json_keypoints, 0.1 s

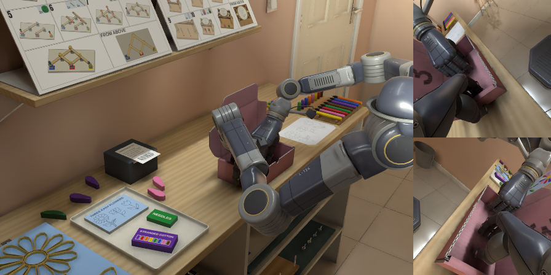R 500 -48 18, 5 1 -100, 2 100 1, 30, tips 14 24 125, 21 70 126, 4 69 125, -12 69 122, -27 72 109. L 501 96 19, 7 17 -98, 0 98 17, 9, tips 15 -35 123, 21 -59 123, 5 -60 123, -12 -59 120, -28 -61 109. Base. Camera -114 1087 727, 54 -72 -44, -80 -60 2
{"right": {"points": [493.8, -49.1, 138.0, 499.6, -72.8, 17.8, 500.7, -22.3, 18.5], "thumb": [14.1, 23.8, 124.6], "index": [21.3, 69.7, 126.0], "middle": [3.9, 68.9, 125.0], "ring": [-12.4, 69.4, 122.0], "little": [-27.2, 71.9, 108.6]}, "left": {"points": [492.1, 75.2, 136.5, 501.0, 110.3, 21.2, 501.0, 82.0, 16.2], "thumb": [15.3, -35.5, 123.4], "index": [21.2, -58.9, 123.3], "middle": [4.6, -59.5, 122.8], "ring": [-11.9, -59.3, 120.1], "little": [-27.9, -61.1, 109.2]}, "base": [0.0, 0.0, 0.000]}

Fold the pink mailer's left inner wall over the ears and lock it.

{"right": {"points": [493.5, -50.4, 119.6, 498.9, -68.5, -0.2, 499.7, -33.1, -0.3], "thumb": [19.0, 29.8, 124.1], "index": [20.9, 68.1, 125.9], "middle": [3.8, 69.0, 124.9], "little": [-27.3, 72.1, 108.7]}, "left": {"points": [494.4, 80.2, 149.8, 502.7, 111.1, 32.7, 502.5, 74.5, 28.8], "thumb": [15.8, -29.3, 122.9], "index": [21.2, -65.9, 123.8], "middle": [4.6, -66.1, 123.3], "ring": [-11.9, -65.9, 120.6], "little": [-27.9, -68.2, 109.2]}, "base": [0.0, -0.1, 0.000]}
